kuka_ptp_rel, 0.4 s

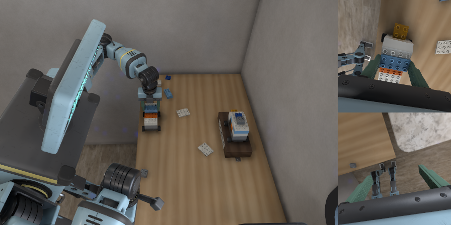R joints 150 52 -92 125 -62 97 -106, 377 -211 295, 0 0 -100, 0 -100 0, 110. L joints 124 88 -99 130 -93 86 -43, 357 400 100, 0 0 -100, 100 9 0, 62. Torso joints 363. Base. Camera 502 -498 1066, -4 67 -74, 100 6 0

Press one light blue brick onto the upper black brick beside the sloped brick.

R: PTP_REL {A1 -0.07, A2 -0.51, A3 -0.07, A4 -0.44, A5 -0.05, A6 0.01, A7 0.03}
L: PTP_REL {A1 -2.21, A2 -0.54, A3 -1.21, A4 -1.06, A5 -1.37, A6 -2.67, A7 -0.37}
L: GRIP(52.6)
